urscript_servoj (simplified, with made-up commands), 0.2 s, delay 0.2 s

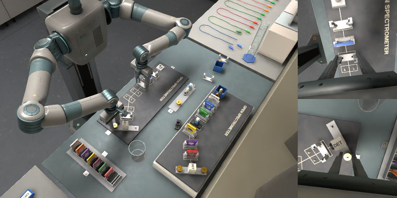R joints 104 48 -117 126 -92 72 77, 487 -240 27, 0 -1 -100, -1 -100 1, 34. L joints 78 28 -86 132 81 -96 12, 418 82 26, 0 1 -100, 100 -1 0, 63. Torso joints 749. Base. Camera 1043 -646 1243, -35 45 -82, 78 62 0
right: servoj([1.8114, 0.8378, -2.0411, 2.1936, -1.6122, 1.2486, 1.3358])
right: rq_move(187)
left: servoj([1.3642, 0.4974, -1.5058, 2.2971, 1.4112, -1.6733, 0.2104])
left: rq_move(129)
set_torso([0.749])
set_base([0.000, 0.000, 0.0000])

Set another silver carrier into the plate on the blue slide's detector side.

right: servoj([1.8166, 0.8364, -2.0484, 2.1943, -1.6129, 1.2425, 0.8106])
left: servoj([1.3544, 0.4987, -1.5136, 2.2975, 1.3964, -1.6693, 0.2097])
left: rq_move(141)
set_base([0.000, 0.000, -0.0002])
